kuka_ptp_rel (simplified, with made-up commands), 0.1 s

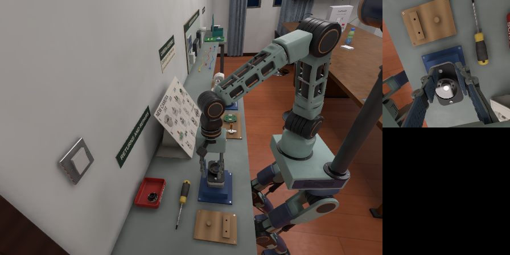R joints -38 11 -16 108 7 60 117, 417 187 154, 0 6 -100, 99 -14 -1, 40. Torso joints 306. Base. Camera 438 656 731, 7 -79 -61, -100 -3 -7

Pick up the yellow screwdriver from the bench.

PTP_REL {A1 3.42, A2 0.75, A3 -0.39, A4 -0.90, A5 4.95, A6 -0.40, A7 -6.17}
GRIP(50.3)
